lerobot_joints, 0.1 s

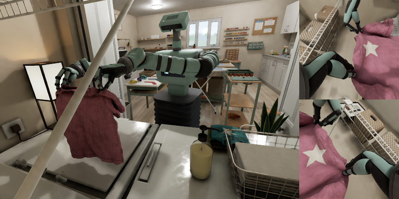R joints 76 29 -32 45 86 -27 -32, 776 -112 339, 73 25 -64, 47 50 73, 0, tips 13 34 106, 18 43 106, 2 40 105. L joints 86 30 -57 69 38 -63 48, 717 48 340, 68 24 -69, -70 50 -51, 0, tips 13 -31 106, 19 -42 105, 3 -38 105. Torso joints 344. Base. Camera 1015 464 470, -76 -55 -35, -57 82 -6
{"right_j1.pos": 76.5, "right_j2.pos": 28.6, "right_j3.pos": -31.7, "right_j4.pos": 45.2, "right_j5.pos": 86.2, "right_j6.pos": -26.7, "right_j7.pos": -32.2, "right_grip.pos": 0, "right_thumb_x.pos": 12.8, "right_thumb_y.pos": 33.8, "right_thumb_z.pos": 106.0, "right_index_x.pos": 18.0, "right_index_y.pos": 43.3, "right_index_z.pos": 105.9, "right_middle_x.pos": 2.0, "right_middle_y.pos": 39.9, "right_middle_z.pos": 105.4, "left_j1.pos": 86.1, "left_j2.pos": 29.7, "left_j3.pos": -57.5, "left_j4.pos": 68.6, "left_j5.pos": 37.6, "left_j6.pos": -63.3, "left_j7.pos": 48.4, "left_grip.pos": 0, "left_thumb_x.pos": 13.3, "left_thumb_y.pos": -30.7, "left_thumb_z.pos": 105.9, "left_index_x.pos": 18.6, "left_index_y.pos": -41.9, "left_index_z.pos": 105.5, "left_middle_x.pos": 2.9, "left_middle_y.pos": -38.0, "left_middle_z.pos": 105.4, "t1.pos": 344.3, "forward.pos": 0.0, "left.pos": 0.0, "turn_left.pos": 0.0}

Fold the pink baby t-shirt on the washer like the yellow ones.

{"right_j1.pos": 76.5, "right_j2.pos": 28.6, "right_j3.pos": -31.7, "right_j4.pos": 45.3, "right_j5.pos": 86.1, "right_j6.pos": -26.8, "right_j7.pos": -31.9, "right_grip.pos": 0, "right_thumb_x.pos": 15.9, "right_thumb_y.pos": 64.9, "right_thumb_z.pos": 92.4, "right_index_x.pos": 15.6, "right_index_y.pos": 23.1, "right_index_z.pos": 95.8, "right_middle_x.pos": 4.2, "right_middle_y.pos": 31.9, "right_middle_z.pos": 100.6, "left_j1.pos": 86.0, "left_j2.pos": 29.8, "left_j3.pos": -57.5, "left_j4.pos": 68.7, "left_j5.pos": 37.8, "left_j6.pos": -63.4, "left_j7.pos": 48.3, "left_grip.pos": 0, "left_thumb_x.pos": 15.7, "left_thumb_y.pos": -59.6, "left_thumb_z.pos": 92.6, "left_index_x.pos": 15.2, "left_index_y.pos": -23.6, "left_index_z.pos": 96.1, "left_middle_x.pos": 4.4, "left_middle_y.pos": -29.8, "left_middle_z.pos": 100.3, "t1.pos": 344.3, "forward.pos": 0.0, "left.pos": 0.0, "turn_left.pos": 0.0}
